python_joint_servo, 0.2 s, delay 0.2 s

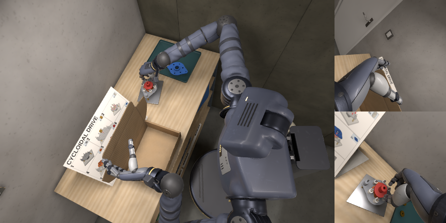R joints 85 91 -105 111 52 -42 51, 475 -476 129, 4 0 -100, 98 -21 4, 16, tips 15 25 124, 15 69 125, 6 43 70, -10 40 62, -21 39 57. L joints 46 11 -35 140 8 -96 132, 492 7 448, 54 -84 -5, -80 -53 27, 96, tips 15 12 123, 21 -106 124, 4 -106 125, -13 -107 122, -28 -104 102. Torso joints 744. Base. Camera 232 179 1198, 11 -39 -91, -99 -3 -11
right.servo_j([1.490, 1.596, -1.826, 1.945, 0.909, -0.730, 0.884])
right.gripper.move(0.016)
right.move_thumb(0.015, 0.025, 0.124)
right.move_index(0.015, 0.069, 0.125)
right.move_middle(0.006, 0.043, 0.070)
right.move_ring(-0.010, 0.040, 0.062)
right.move_little(-0.021, 0.039, 0.057)
left.servo_j([0.806, 0.199, -0.609, 2.438, 0.137, -1.672, 2.310])
left.gripper.move(0.096)
left.move_thumb(0.015, 0.012, 0.123)
left.move_index(0.021, -0.106, 0.124)
left.move_middle(0.004, -0.106, 0.125)
left.move_ring(-0.013, -0.107, 0.122)
left.move_little(-0.028, -0.104, 0.102)
torso.move(0.744)
base.move(0.000, 0.000, 0.000)

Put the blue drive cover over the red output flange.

right.servo_j([1.586, 1.694, -1.923, 2.021, 0.760, -0.886, 1.177])
right.gripper.move(0.026)
right.move_thumb(0.015, 0.018, 0.124)
right.move_index(0.015, 0.076, 0.125)
right.move_middle(0.006, 0.043, 0.074)
right.move_ring(-0.010, 0.040, 0.066)
right.move_little(-0.021, 0.039, 0.059)
left.servo_j([0.806, 0.200, -0.611, 2.439, 0.136, -1.672, 2.312])
